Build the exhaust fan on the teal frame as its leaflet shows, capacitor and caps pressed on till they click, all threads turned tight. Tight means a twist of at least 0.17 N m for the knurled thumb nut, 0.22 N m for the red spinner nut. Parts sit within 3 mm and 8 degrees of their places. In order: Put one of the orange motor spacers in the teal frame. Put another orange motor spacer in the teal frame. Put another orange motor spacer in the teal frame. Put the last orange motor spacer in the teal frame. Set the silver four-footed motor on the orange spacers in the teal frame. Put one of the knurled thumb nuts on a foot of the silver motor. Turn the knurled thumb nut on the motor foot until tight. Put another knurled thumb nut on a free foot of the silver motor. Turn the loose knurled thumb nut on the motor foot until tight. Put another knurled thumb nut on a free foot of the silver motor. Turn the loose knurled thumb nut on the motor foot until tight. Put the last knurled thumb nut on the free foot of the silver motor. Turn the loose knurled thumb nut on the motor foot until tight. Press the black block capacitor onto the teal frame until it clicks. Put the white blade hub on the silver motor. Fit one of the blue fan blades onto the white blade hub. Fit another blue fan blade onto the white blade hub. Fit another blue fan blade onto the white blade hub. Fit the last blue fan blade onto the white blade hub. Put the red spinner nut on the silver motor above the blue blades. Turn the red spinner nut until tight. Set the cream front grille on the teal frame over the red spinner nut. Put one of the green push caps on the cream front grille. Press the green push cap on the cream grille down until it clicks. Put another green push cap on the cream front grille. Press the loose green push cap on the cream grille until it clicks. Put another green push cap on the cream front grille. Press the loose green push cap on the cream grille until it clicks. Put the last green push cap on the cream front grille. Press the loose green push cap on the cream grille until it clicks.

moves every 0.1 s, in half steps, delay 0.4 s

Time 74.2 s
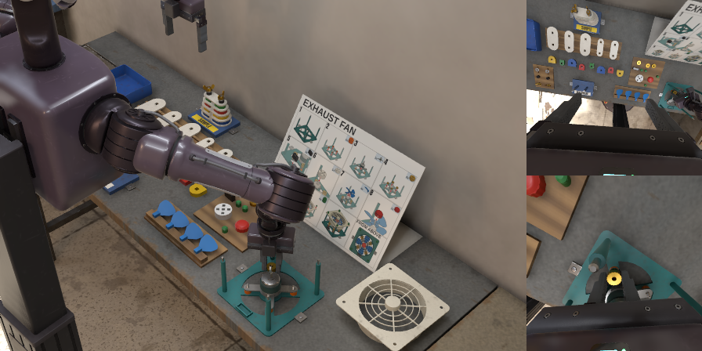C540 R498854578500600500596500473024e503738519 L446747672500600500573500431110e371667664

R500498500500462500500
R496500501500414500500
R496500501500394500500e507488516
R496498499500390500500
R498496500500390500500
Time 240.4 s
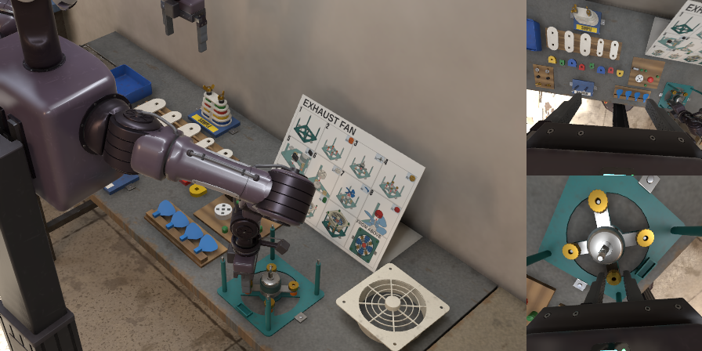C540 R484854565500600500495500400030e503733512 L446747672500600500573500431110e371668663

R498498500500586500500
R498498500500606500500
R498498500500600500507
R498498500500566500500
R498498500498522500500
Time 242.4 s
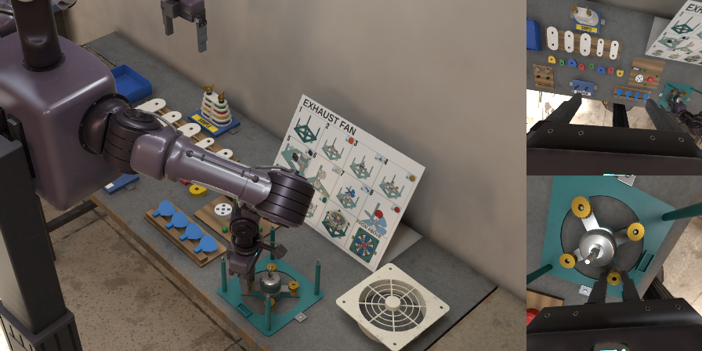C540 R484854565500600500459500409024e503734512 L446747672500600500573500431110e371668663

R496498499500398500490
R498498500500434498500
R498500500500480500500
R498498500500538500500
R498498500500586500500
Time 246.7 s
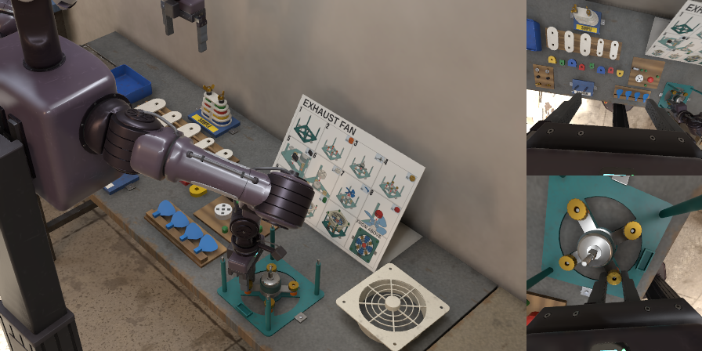C540 R484854565500600500456500410024e502734511 L446747672500600500573500431110e371668663

R498498500500434498500
R498498500500480500500
R498498498500538500500
R498498498500586500500
R496498499500604500500e498506498
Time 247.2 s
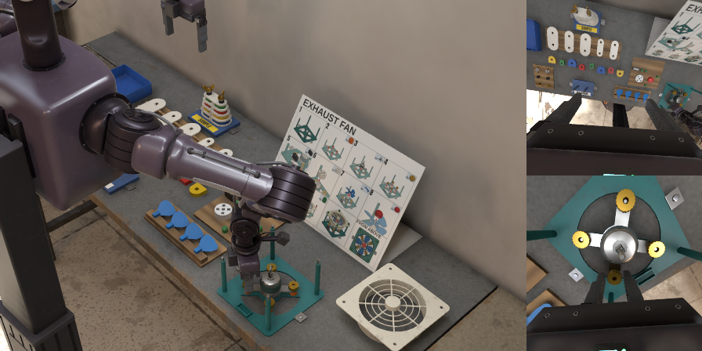C540 R484854565500600500524500403031e503732513 L446747672500600500573500431110e371668664

R496498499500600500507
R498498500500568500500
R498498500500522500500
R496498499500462500500
R496498499500414500500
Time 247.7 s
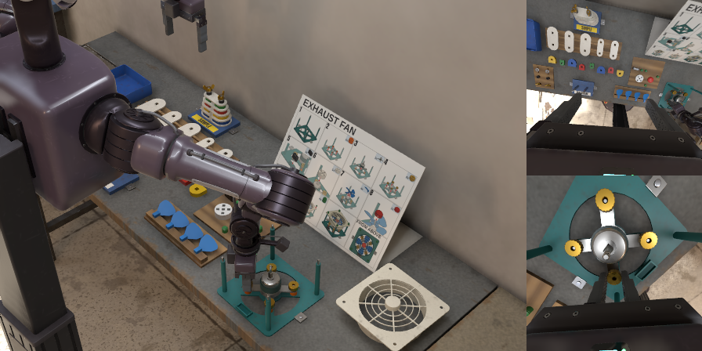C540 R484854565500600500483500402024e503733512 L446747672500600500573500431110e371668664

R498498502500394500500e507490517
R498500502500398500489
R498500500500434498500
R498498498500480498500
R498498498500538500500
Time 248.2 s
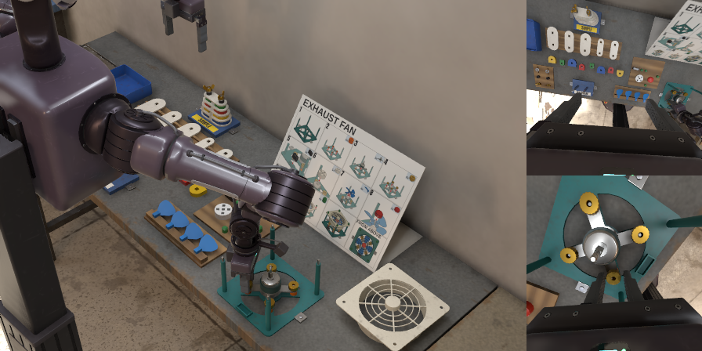C540 R484854565500600500485500401031e503734512 L446747672500600500573500431110e371668663

R498498500500586500500
R498498500500604500500e499506496
R498498500500600500507
R498498500500568500500
R498498500500522500500
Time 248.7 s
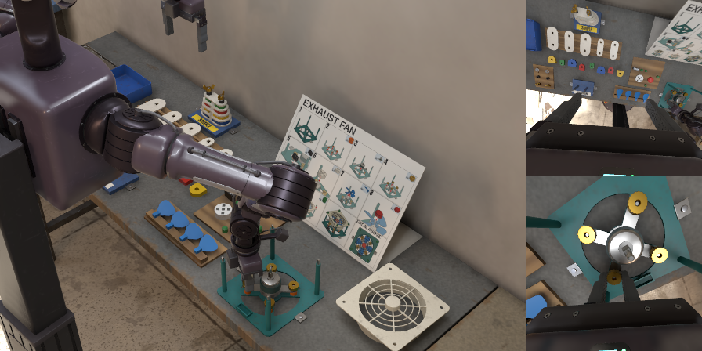C540 R484854565500600500522500402024e503733513 L446747672500600500573500431110e371667664

R498498500500462500500
R496498499500414500500
R496498499500394500500
R498498500500398498490e507490517
R498498500500434498500
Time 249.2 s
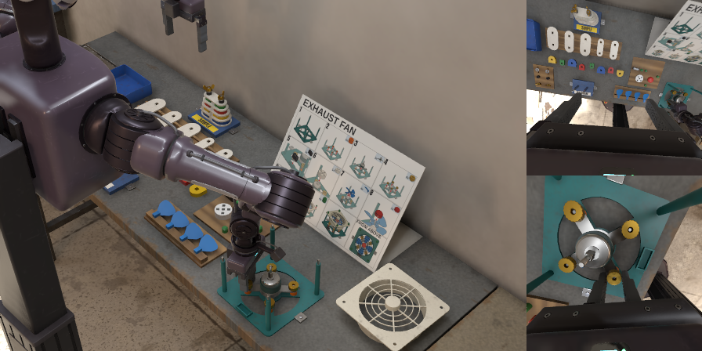C540 R484854565500600500455500411031e502734511 L446747672500600500573500431110e371668663

R498498500500480500500
R496498499500538500500
R498498500500586500500
R496498499500604500500
R496498499500600500507e496508497
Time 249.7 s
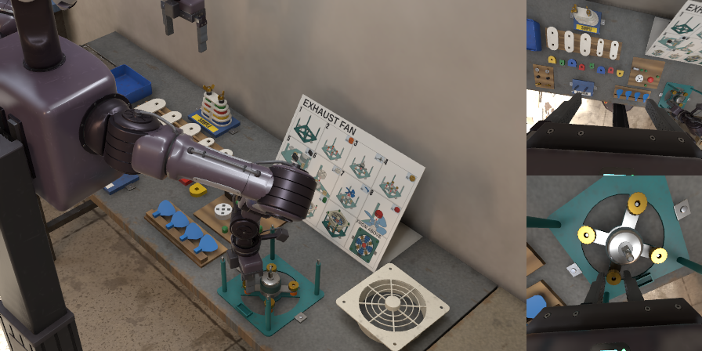C540 R484854565500600500533500406031e504732514 L446747672500600500573500431110e371668663

R496498499500566500500
R496498499500522500500
R496498499500464500500
R496498499500414500500
R496498499500394500500e507490516
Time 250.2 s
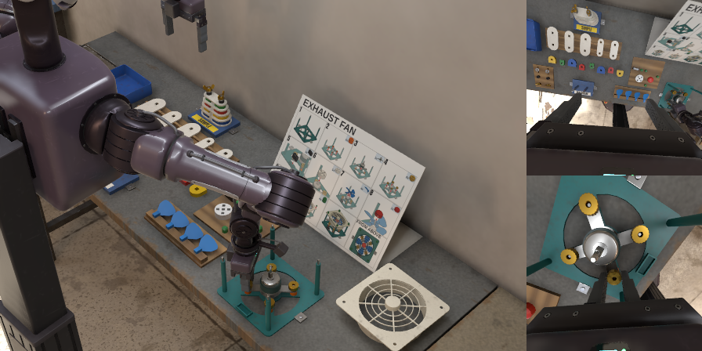C540 R484854565500600500465500406024e502734512 L446747672500600500573500431110e371668663

R496498499500398500495
R498498500500432500500
R500498500500478498489
R498500498500538500500
R498500500500586500500
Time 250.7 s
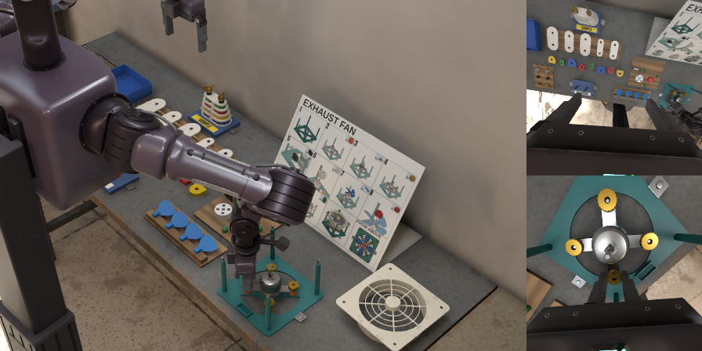C540 R484854565500600500505500400025e503733513 L446747672500600500573500431110e371668664

R498500500500606500500e499506496
R498500500500604500508
R498500500500568500500
R496498499500528500500
R498498500500508500500
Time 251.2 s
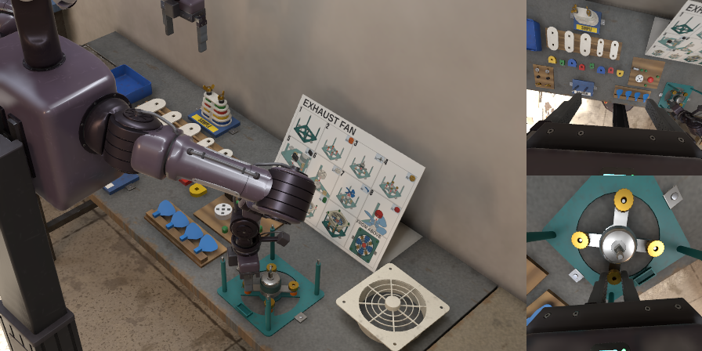C540 R484854565500600500504500400023e503733512 L446747672500600500573500431110e371668664

R498498500
hold
hold
R496498499500454500500
R496498499500408500500
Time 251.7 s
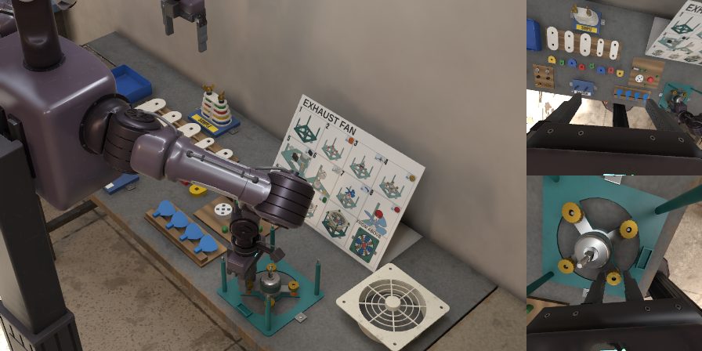C540 R484854565500600500453500412031e502734511 L446747672500600500573500431110e371668663

R498498502500392498500e507490516
R498498502500398498490
R498498500500434500500
R498498500500478500500
R498498498500538500500
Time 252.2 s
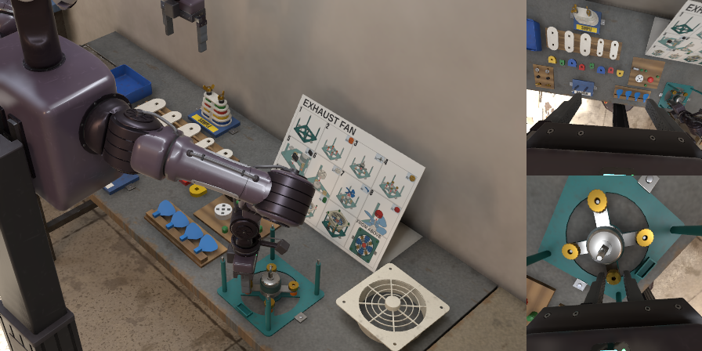C540 R484854565500600500495500400031e503734512 L446747672500600500573500431110e371668663

R498498500500586500500
R498498500500606500500e498506498
R498498500500602500507
R498498500498566500500
R498498500500520500500
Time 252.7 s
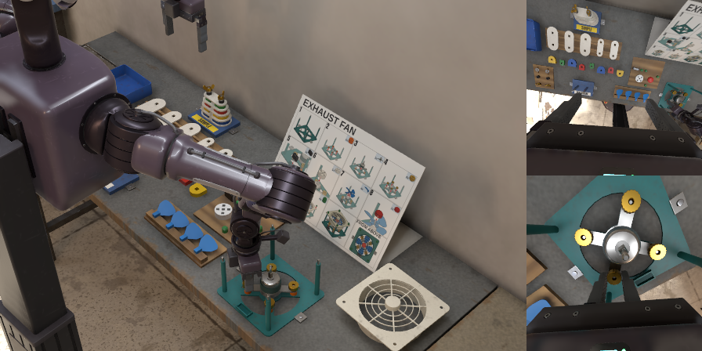C540 R484854565500600500513501401024e503733513 L446747672500600500573500431110e371668664

R496498499500462500500
R496500499500416500500
R498500500500394498500
R498498500500398498489e507490517
R496498499500434500500
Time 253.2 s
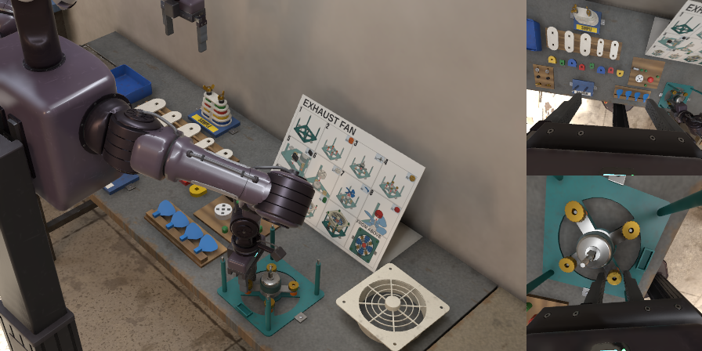C540 R484854565500600500459500409031e502734511 L446747672500600500573500431110e371668663

R498498500500480500500
R498498500500538500500
R498498500500586500500
R498498500500606500500
R498498500500602500507
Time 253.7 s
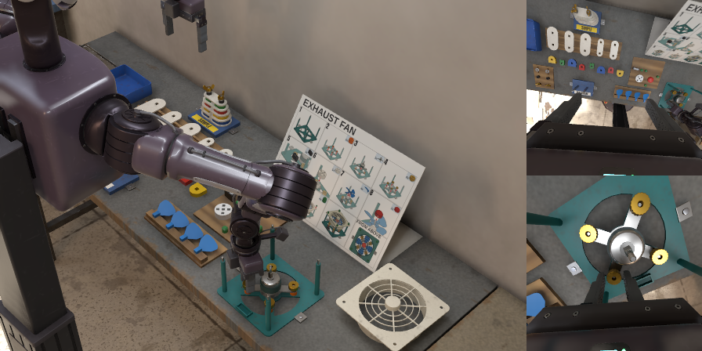C540 R483854565500600500534500406025e504732514 L446747672500600500573500431110e371668663

R498498498500566500500e499502504
R498498498500520500500
R498498498498462500500
R498498498498414498500
R498498502500394498500
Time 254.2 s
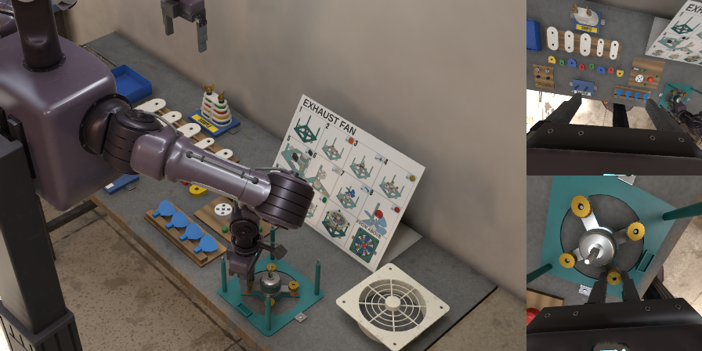C540 R483854565500600501459500409024e502735511 L446747672500600500573500431110e371668663

R496498501500398500490
R496498499500434500500
R498498500500480500500
R498498500500538500500
R498498500500586500500e498506500
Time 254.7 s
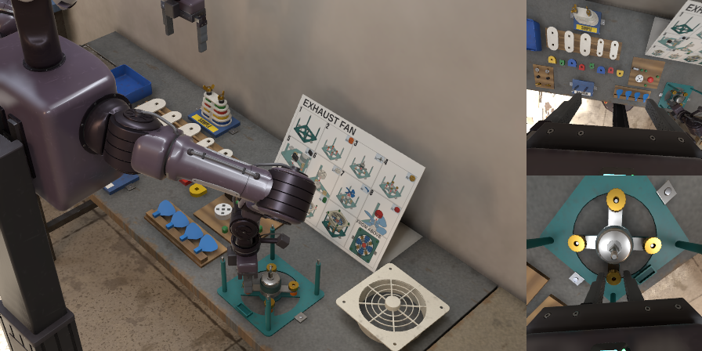C540 R484854565500600500515500401031e503733513 L446747672500600500573500431110e371668663

R498498498500606500500
R498498500500600500507
R498498500500566500500
R498498500500522500500
R498498500500462500500
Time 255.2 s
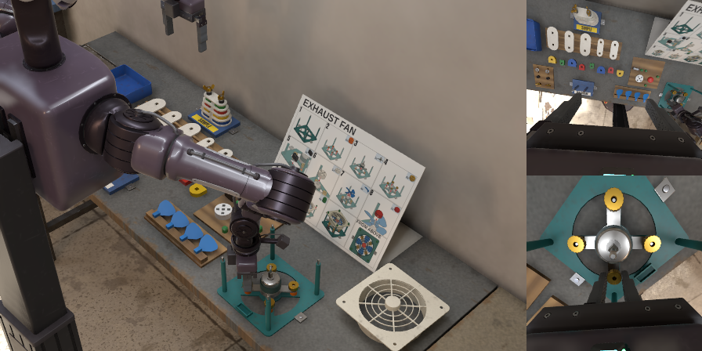C540 R484854565500600500492500400024e503733513 L446747672500600500573500431110e371668663

R496498499500414500500e507490516
R496498499500394498500
R498498502500398498489
R498500500500434500500
R498498500500480500500
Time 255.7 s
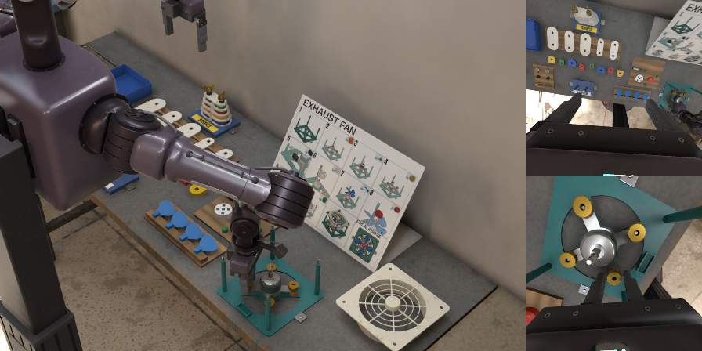C540 R484854565500600500475500403031e502734511 L446747672500600500573500431110e371668664

R498498500500538500500
R496498499500584500500e498506498
R496498499500606500500
R496498499500602500507
R496498499500566500500
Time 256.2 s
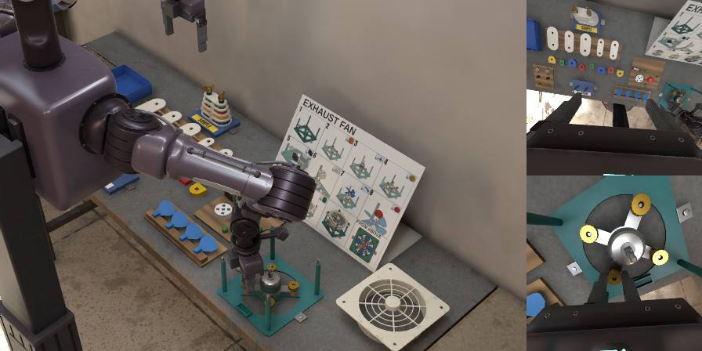C540 R484854565500600500530500404024e503733513 L446747672500600500573500431110e371668663

R496498499500520500500
R496498499500462500500
R496498499500416500500e507490516
R498498500500396500500
R500498502500398498489
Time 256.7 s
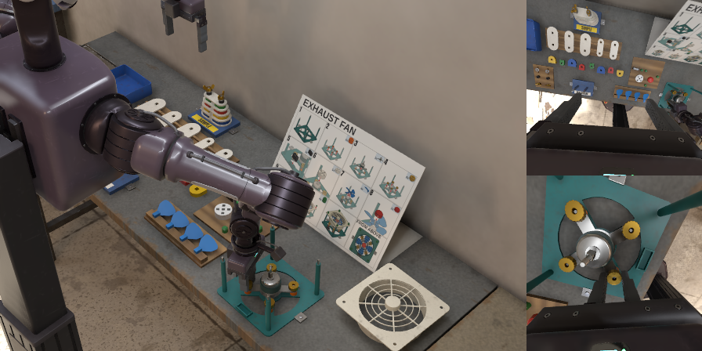C540 R484854565500600500455500411024e502735511 L446747672500600500573500431110e371668663

R498498500500434498500
R498498500500478500500
R498498498500538500500
R498498500500586500500
R496498499500604500500e496508497
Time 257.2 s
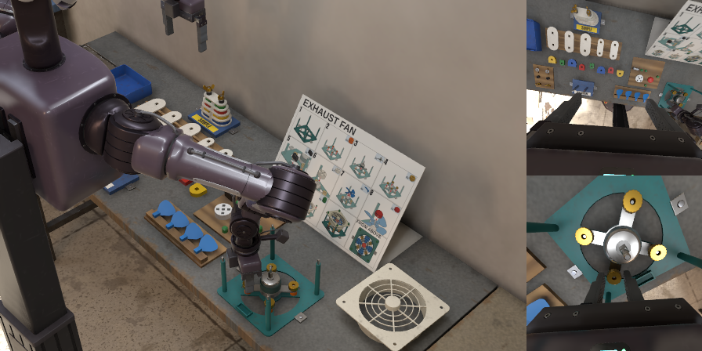C540 R483854565500600500530500405031e503733513 L446747672500600500573500431110e371668663

R496498499500602500507
R496498499500568500500
R496498499500520500500
R496498499500462500500
R498498500500414500500
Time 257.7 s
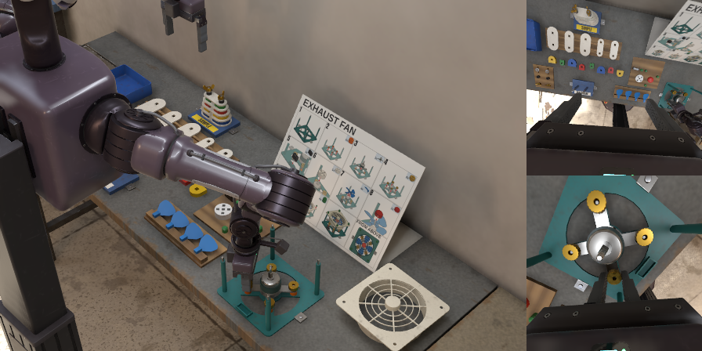C540 R484854565500600500473500404024e503734512 L446747672500600500573500431110e371668663

R498498500500394500500e509488520
R498498502500400500489
R500498502500434498500
R498500498500478500500
R496500497500538500500
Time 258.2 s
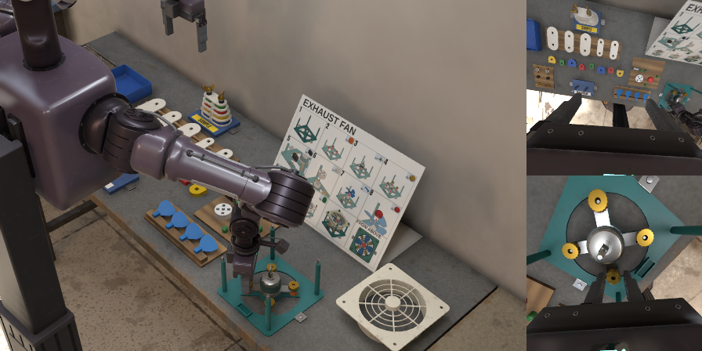C540 R483854565500600500496500400031e502734512 L446747672500600500573500431110e371667664

R498498500500586500500
R498498500500606500500
R498498500500602500507
R498498500500566500500e500502500
R498498500500528500500
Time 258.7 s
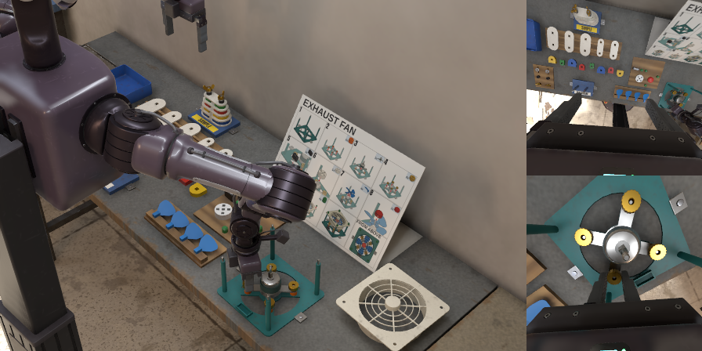C540 R484854565500600500513500401024e503733513 L446747672500600500573500431110e371668663

R498498500500508500500
hold
R496498499
hold
hold
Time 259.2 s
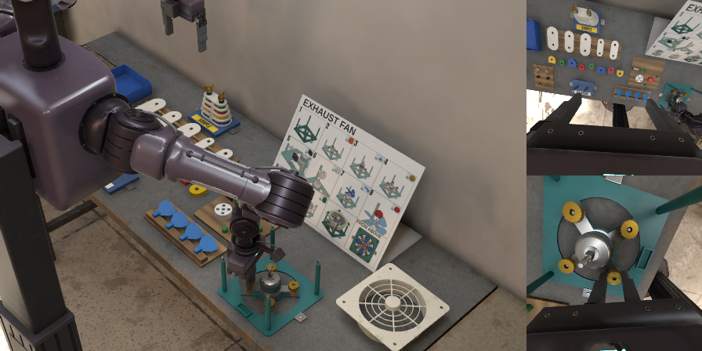C540 R484854565500600500453500412026e502734511 L446747672500600500573500431110e371668663

hold
R498498500500454498500
R498498500500408498500
R498498500500392500500
R498498500500398500489e507490519
R498498500500434500500
R498498500500480500500
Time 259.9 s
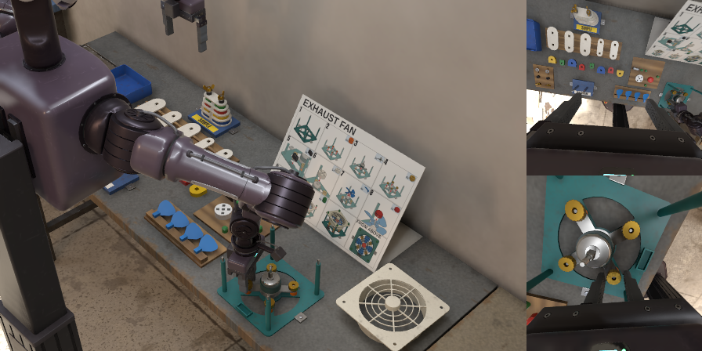C540 R484854565500600500466500406031e502734511 L446747672500600500573500431110e371668663

R496500499500538500500
R496500499500586500500
R496500499500606500500
R496500499500602500507
R496500499500568500500
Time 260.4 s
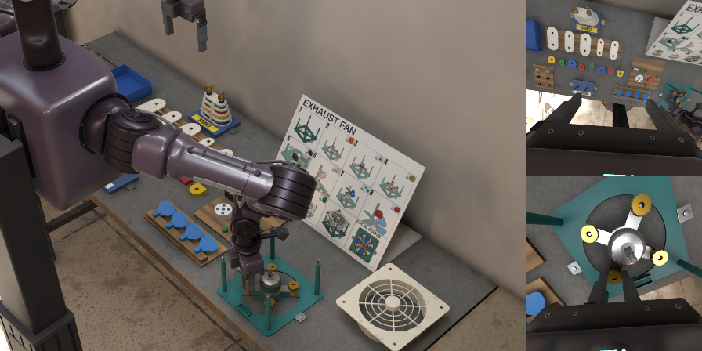C540 R484854565500600500534500406024e503732514 L446747672500600500573500431110e371668664

R496500499500522500500
R496500499500462500500e506494513
R498500500500414500500
R500498502500394500500
R498498500500398498489
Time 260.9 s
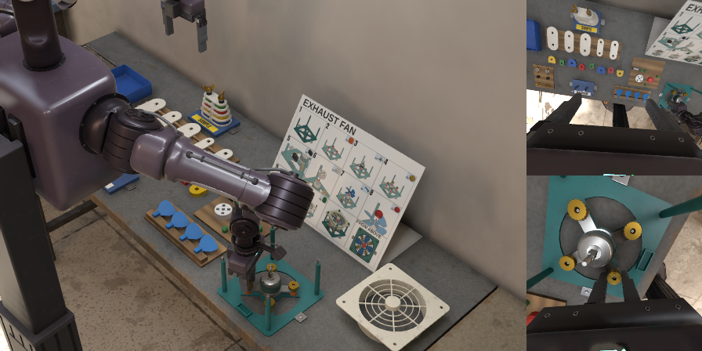C540 R484854565500600500456500410024e502735511 L446747672500600500573500431110e371668664

R498498500500434498500
R496498499500480500500
R496498499500538500500e501500504
R498498500500586500500
R498498500500604500500
